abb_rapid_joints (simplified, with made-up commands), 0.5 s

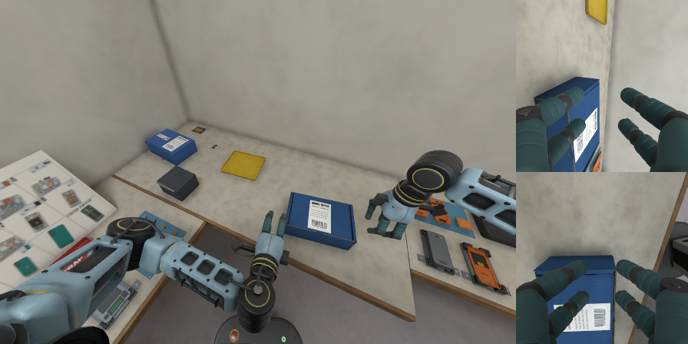R joints 62 81 -66 123 85 -89 -126, 387 -328 160, 0 1 -100, -97 23 0, 28, tips 19 -22 131, 19 22 131, -19 22 131, -19 -22 131. L joints 51 19 -105 127 -26 -99 -89, 381 -37 152, 92 -21 -34, 33 -8 94, 36, tips 19 26 131, 19 -26 132, -19 -26 131, -19 26 131. Torso joints 721. Base. Head 3 46. Camera 133 2 623, 69 4 -72, 5 -100 0
T_ROB_R: MoveAbsJ [62.2,81.4,-66.0,122.6,84.8,-88.8,-126.4], v10, fine, tool0;
T_ROB_R: g_MoveTo 27.9;
T_ROB_R: Set_thumb [18.6,-22.2,131.2];
T_ROB_R: Set_index [18.6,22.0,131.0];
T_ROB_R: Set_middle [-18.6,21.9,130.9];
T_ROB_R: Set_ring [-18.6,-22.0,131.1];
T_ROB_L: MoveAbsJ [50.6,19.4,-104.5,127.3,-26.2,-99.1,-89.4], v10, fine, tool0;
T_ROB_L: g_MoveTo 35.5;
T_ROB_L: Set_thumb [18.8,26.1,131.4];
T_ROB_L: Set_index [18.6,-25.7,131.5];
T_ROB_L: Set_middle [-18.6,-25.7,131.2];
T_ROB_L: Set_ring [-18.6,25.8,131.3];
Set_torso [721.0];
Set_base [0.0,0.0,0.0];
Set_head [3.0,45.8];

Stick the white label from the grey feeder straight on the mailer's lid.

T_ROB_R: MoveAbsJ [61.6,87.0,-65.3,122.5,86.8,-87.6,-131.5], v80, fine, tool0;
T_ROB_R: g_MoveTo 30.1;
T_ROB_R: Set_thumb [18.6,-22.4,131.2];
T_ROB_R: Set_index [18.6,23.3,130.9];
T_ROB_R: Set_middle [-18.6,23.2,130.8];
T_ROB_R: Set_ring [-18.6,-23.3,131.1];
T_ROB_L: Set_thumb [18.8,26.2,131.4];
T_ROB_L: Set_index [18.6,-25.8,131.5];
T_ROB_L: Set_middle [-18.6,-25.0,131.1];
T_ROB_L: Set_ring [-18.6,26.0,131.2];
Set_base [0.1,0.0,0.0];
Set_head [3.1,45.9];
